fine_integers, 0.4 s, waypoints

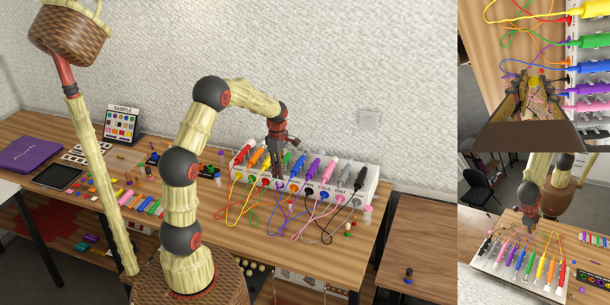R 600 -76 218, -1 0 -100, 100 -6 -1, 21. Base. Camera -702 -671 1319, 70 44 -57, 46 -88 -11
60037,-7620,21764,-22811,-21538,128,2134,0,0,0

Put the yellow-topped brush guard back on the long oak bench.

66199,2081,20886,-22804,-21534,139,1763,-2,-1,1
